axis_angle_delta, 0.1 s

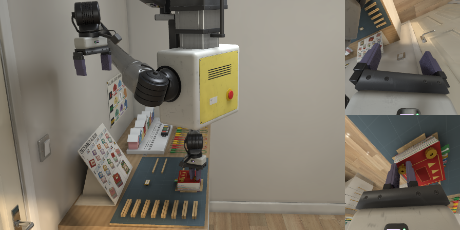R 148 -159 83, 0 0 -100, 98 21 0, 19. L 140 391 671, -3 -1 -100, -1 100 -1, 94. Base. Camera -829 1178 855, 61 -74 -27, -78 -63 -3

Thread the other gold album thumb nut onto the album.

right position: 0.1 0.0 -0.8; gripper: 0.0
left position: 0.0 0.0 0.0
base: 0.0 0.0 0.0
